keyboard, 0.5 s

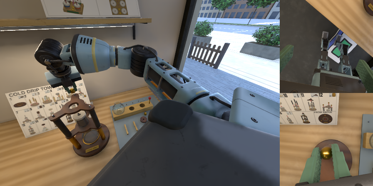R -340 294 405, -23 93 30, 79 0 62, 19. L -322 165 -24, 0 100 0, 64 0 77, 110. Base. Head -50 38. Camera 634, 0 62 79, 100 0 0

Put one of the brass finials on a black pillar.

R> d4 f6 s4 x8
